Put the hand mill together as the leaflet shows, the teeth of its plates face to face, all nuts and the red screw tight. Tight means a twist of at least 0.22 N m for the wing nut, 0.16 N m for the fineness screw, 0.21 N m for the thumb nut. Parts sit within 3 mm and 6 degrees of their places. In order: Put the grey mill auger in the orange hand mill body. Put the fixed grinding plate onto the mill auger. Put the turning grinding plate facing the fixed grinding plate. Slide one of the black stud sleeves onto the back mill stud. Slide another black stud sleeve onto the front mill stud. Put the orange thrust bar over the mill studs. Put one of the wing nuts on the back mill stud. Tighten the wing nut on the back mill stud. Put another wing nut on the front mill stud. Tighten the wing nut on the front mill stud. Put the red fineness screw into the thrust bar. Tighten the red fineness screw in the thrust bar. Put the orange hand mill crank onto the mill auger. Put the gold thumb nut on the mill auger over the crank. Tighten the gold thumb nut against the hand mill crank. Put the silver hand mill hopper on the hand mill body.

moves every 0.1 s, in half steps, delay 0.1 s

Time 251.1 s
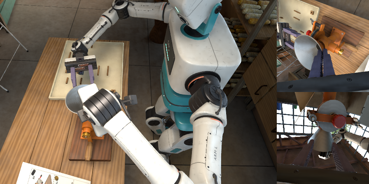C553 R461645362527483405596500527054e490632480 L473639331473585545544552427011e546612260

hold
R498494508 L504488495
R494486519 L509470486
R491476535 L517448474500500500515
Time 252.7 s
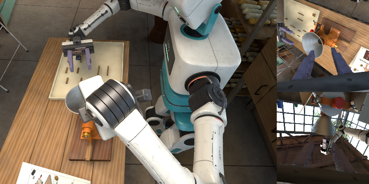C553 R457635376527483405596500527054e492625489 L480619321473585545544552427050e548608260

hold
hold
hold
hold
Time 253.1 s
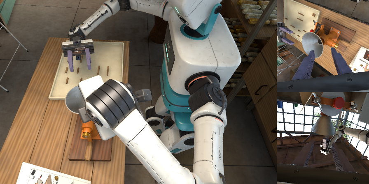C553 R457635376527483405596500527054e492625488 L480619321473585545544552427050e548608260

done
